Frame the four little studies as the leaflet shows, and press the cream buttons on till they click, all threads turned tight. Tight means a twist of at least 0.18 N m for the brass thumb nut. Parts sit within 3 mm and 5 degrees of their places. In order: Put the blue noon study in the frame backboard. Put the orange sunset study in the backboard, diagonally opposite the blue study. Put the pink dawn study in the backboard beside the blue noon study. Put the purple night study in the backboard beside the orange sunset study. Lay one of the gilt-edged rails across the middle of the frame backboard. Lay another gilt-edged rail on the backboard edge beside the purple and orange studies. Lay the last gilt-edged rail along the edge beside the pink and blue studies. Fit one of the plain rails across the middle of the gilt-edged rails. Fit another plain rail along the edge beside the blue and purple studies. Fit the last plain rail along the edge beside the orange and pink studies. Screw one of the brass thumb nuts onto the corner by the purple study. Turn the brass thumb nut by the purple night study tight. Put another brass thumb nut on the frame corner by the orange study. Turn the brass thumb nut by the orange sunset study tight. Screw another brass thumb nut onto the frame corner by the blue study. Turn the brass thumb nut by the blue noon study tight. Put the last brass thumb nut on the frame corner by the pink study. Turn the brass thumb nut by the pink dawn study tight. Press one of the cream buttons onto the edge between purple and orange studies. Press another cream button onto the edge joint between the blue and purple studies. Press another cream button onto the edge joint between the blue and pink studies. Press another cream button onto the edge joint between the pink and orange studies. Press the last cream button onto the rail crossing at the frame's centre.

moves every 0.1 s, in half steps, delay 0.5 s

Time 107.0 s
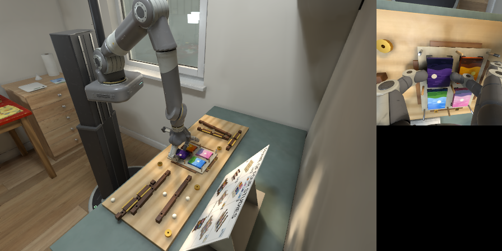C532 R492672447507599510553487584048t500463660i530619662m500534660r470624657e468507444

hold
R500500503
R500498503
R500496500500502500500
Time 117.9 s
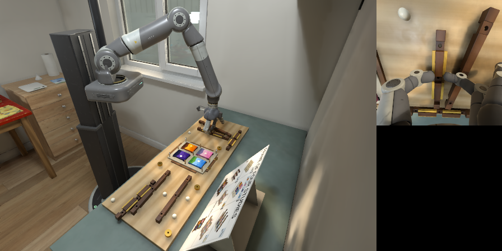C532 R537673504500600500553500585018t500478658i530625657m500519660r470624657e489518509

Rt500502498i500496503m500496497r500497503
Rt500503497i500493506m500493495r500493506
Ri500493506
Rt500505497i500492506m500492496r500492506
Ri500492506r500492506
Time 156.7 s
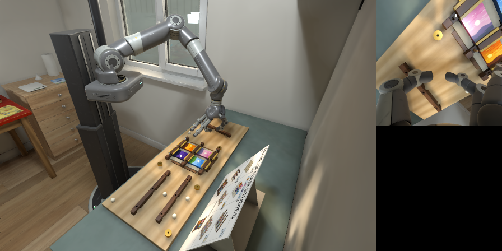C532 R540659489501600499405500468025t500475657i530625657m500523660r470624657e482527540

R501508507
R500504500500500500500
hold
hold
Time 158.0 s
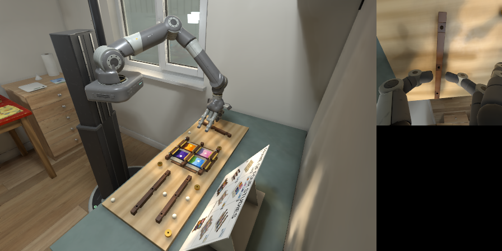C532 R545664516500600500432500427025t500475657i530625657m500523660r470624657e478530548

R500510500
R500504500
hold
hold
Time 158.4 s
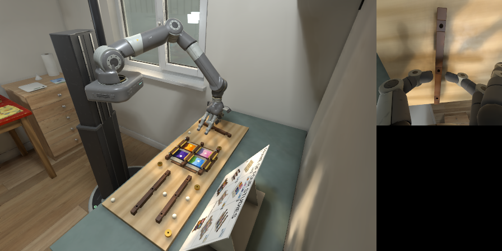C532 R545670516500600500432499427025t500475657i530625657m500523660r470624657e479533548

hold
Rt500505501m500494500
hold
hold
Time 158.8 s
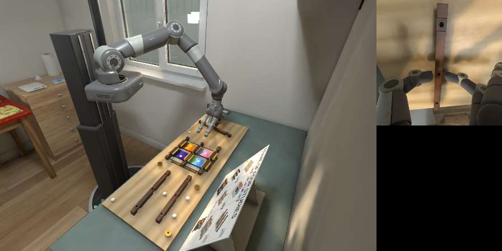C532 R545673516500600500432500427025t500475657i530625657m500523660r470624657e480536547

Rt500504500m500494500
Rm500495500
Rt500504499m500494499
Rt500500499m500499499
Rt500501498i500499501m500496498r500499501
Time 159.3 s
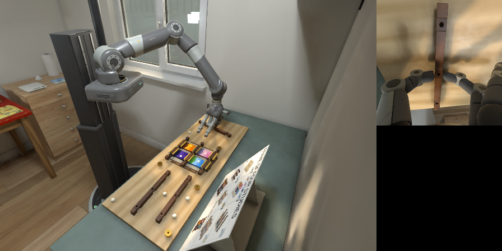C532 R545673516500600500432500427017t500478658i530625657m500518660r470624657e480536547

Rt500503498i500496503m500495497r500494505
Rt500503498i500493506m500494497r500493506
Rt500505498i500493506m500493497r500492506
Ri500492506m500492496r500492506
Rt500506497i500492506r500492506
Ri500492506r500492505
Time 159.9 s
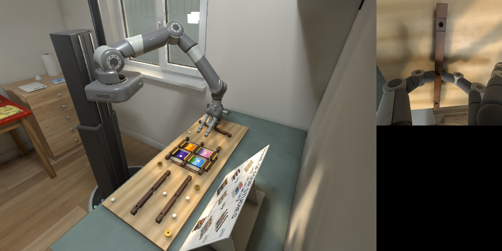C532 R545673516500600500432500427011t500480658i530624657m500514660r470624657e480536547

Ri500492505r500492505
R500496500i500494504r500492505
R500492500i500497502r500492505
R500476500i500497502r500492504
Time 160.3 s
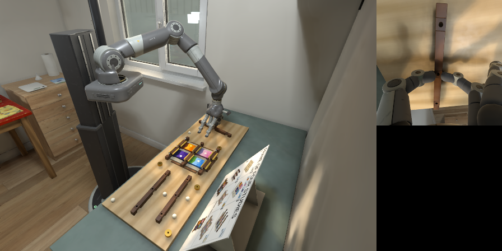C532 R545673516500600500432500427011t500480658i530616664m500514660r470615664e480536547

R499456498i500498501r500494503
R499442498i500499500r500495502
R497440497
R490452482500498500500i500498501r500497501
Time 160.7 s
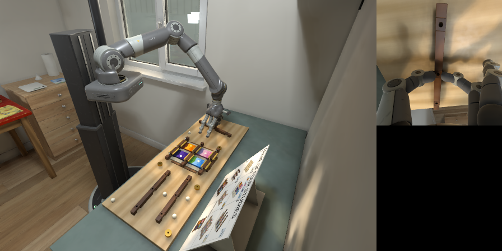C532 R545673516500600500432500427010t500480658i530606671m500514660r470605671e480535547

R480470462i500495502
R466486434501494502500
R451496408501492502500i500496502
R440500390500492500500i500495502
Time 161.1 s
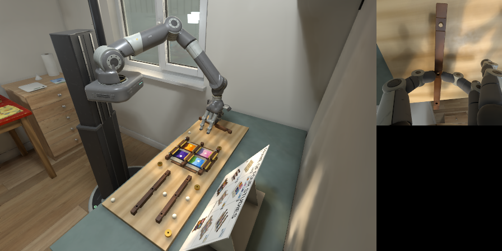C532 R545664516500600500432500427010t500480658i530604673m500514660r470597675e478529548

R434500380500490500500e520468435
R431498377498490501500e520472426
R433500375498492501500e521472415
R433500378501490502500e518476409
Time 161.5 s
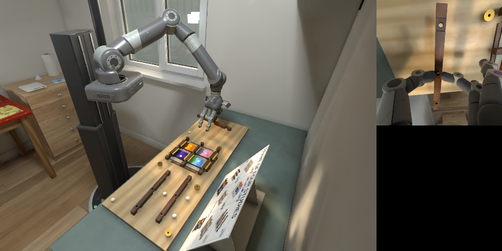C532 R540657508500600500433500425010t500480658i530600674m500514660r470595676e476521544

R435500381501490502500
R443502396498492501500
R454506418498494501500
R471508446
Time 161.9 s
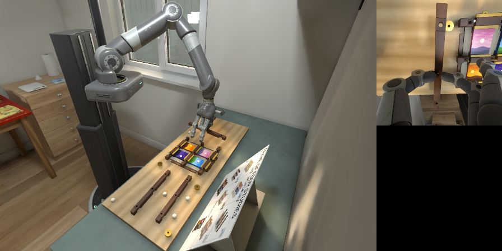C532 R526657482500600500439500421010t500480658i530595676m500514660r470594676e481513529

R483510472500498500500
R494510490
R497508497
R500506500
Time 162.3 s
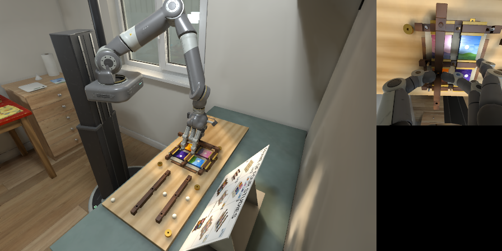C532 R513657457500600500445500417010t500480658i530595676m500514660r470595676e484509508

R500504500
hold
hold
hold
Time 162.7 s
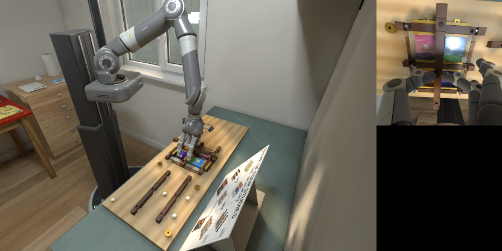C532 R508659449500600501447501415010t500480658i530595676m500514660r470594676e486509501

hold
R498502501
R498506501
R498514501
R499520498
R499522498
R500522500
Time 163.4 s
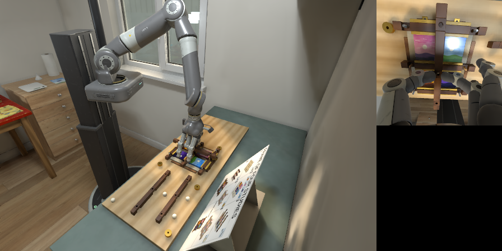C532 R508660449500600500447500415010t500480658i530595676m500514660r470594676e486510500

R500514500
R500508500
hold
hold
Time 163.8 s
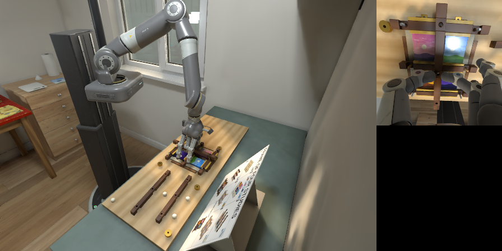C532 R508663449500600500447500415010t500480658i530595676m500514660r470594676e488512500

hold
hold
hold
R502500499499502498500
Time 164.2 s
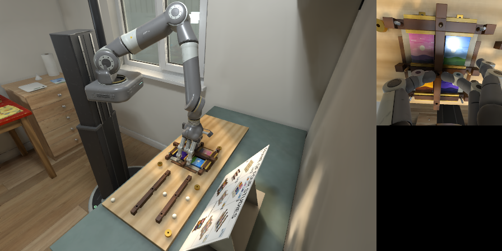C532 R508667449500600500447500415010t500480658i530595676m500514660r470594676e489514498

hold
R501498502
hold
R498500501499500498500
hold
R497500500
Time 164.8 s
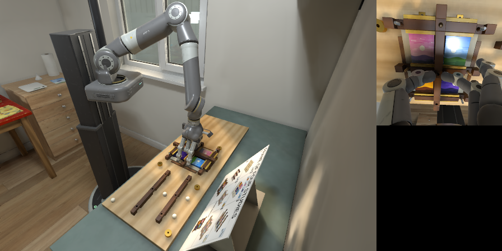C532 R508667449500600500446500416010t500480658i530595676m500514660r470594676e489514498

hold
R499500498499500498500
R500500497
hold
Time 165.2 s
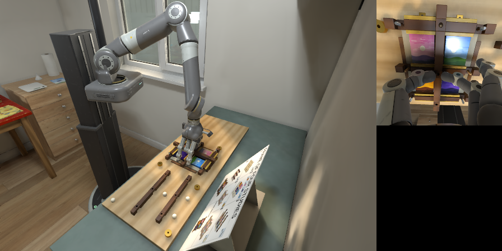C532 R508667449501600499446500416010t500480658i530595676m500514660r470594676e489514498

R502498499
hold
R500500500499500498500
hold
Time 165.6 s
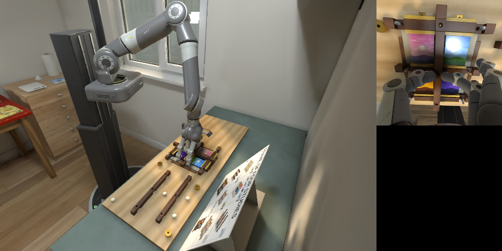C532 R508667449502600499446500416010t500480658i530595676m500514660r470594676e488514498

hold
hold
hold
hold
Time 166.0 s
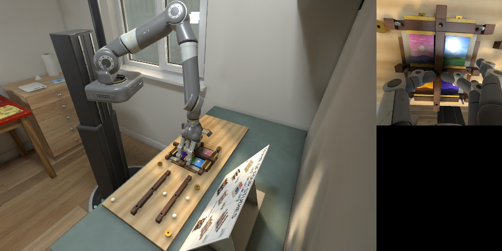C532 R508667449502600499446500416010t500480658i530595676m500514660r470594676e488513498

R500502500
R500506500
R500508500
R500508500
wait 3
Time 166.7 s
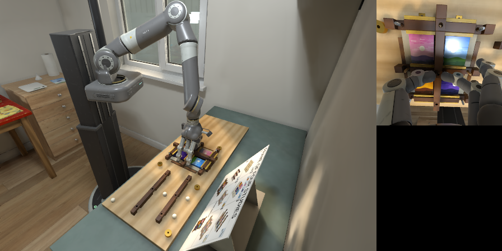C532 R508667449502600498446500416010t500480658i530595676m500514660r470594676e488513498

hold
hold
R500502500
R500504500
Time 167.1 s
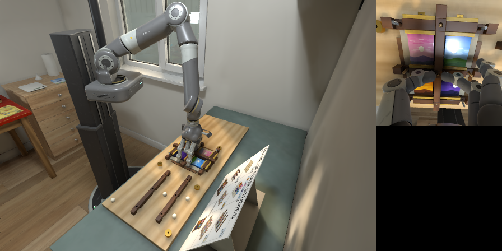C532 R508669449502600498446500416010t500480658i530595676m500514660r470594676e489514497

R500506500
R500504500
R500502500
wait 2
Rt500503498m500496498
Rt500500501m500499500
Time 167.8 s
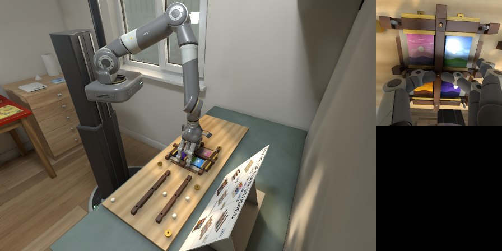C532 R508670449502600498446500416010t500480658i530595676m500514660r470594676e489515497

Rt500498500m500502500
Rt500497500m500503500
Rt500496500
Rt500497500m500502500
hold
Rm500501500
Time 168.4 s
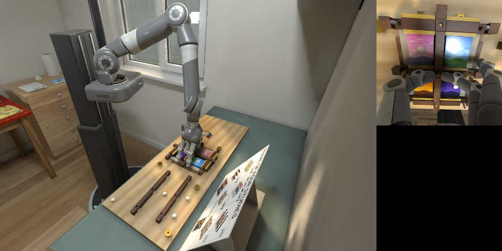C532 R508670449502600498446500416011t500480658i530595676m500514661r470594676e489515497

hold
hold
R500490500t500496500i500511494m500508500r500511494
R500476500i500517491m500507500r500520489
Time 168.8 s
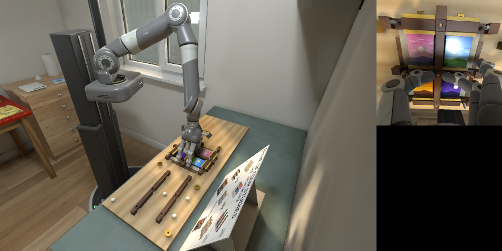C532 R508670449502600498446500416016t500477658i530595676m500516660r470594676e489515497

R497456500t500499500i500517490m500505500r500520488
R492446494500504500500i500515490m500501500r500514491
R484460479501516502500i500513490r500511492
R469482458501530502500i500510493r500509493
R449496433501548502500i500507495
R432498414501564502500e511516455
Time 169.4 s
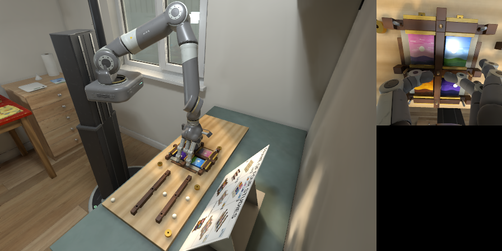C532 R508667449502600498446500416025t500474658i530604672m500522660r470604671e488513498

R418500401501576502500i500501499e513524446
R415500394500580500500r500501499e511528434
R412502391500582500500e510534427
R412502391500582500500i500502498
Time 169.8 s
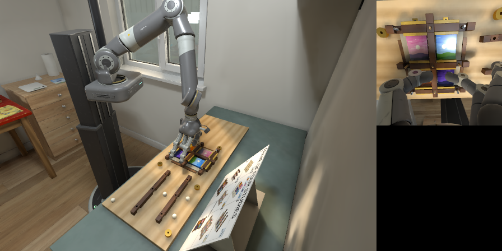C532 R504659444502600498436500423025t500475658i530621660m500523660r470621660e485508498

R415508394500578500500
R421512402501572502500i500503497
R436514418501560502500
R451514439500546500500
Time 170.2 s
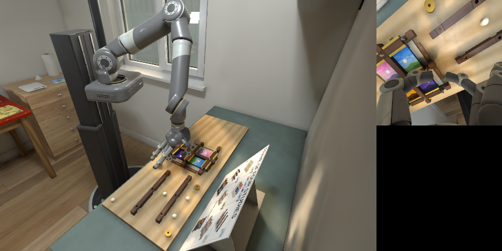C532 R488659423500600499405500468025t500475658i530623659m500523660r470624657e488513486

R471514464499528498500
R485510483497512500500
R496506495
R500502500500500500500
